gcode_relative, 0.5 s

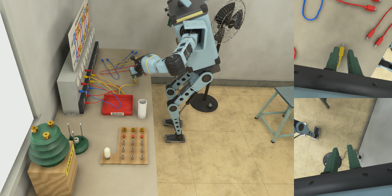R 108 -552 102, 22 12 -97, 49 -87 1, 22. L 408 252 51, 19 -46 -87, -91 -41 1, 22. Base. Camera 387 1773 1117, -4 -77 -64, -100 0 6

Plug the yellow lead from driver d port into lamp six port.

T2 G91 G1 X-0.2 Y-1.1 Z-29.2 A0.0 B-0.1 C-0.3 S21.7
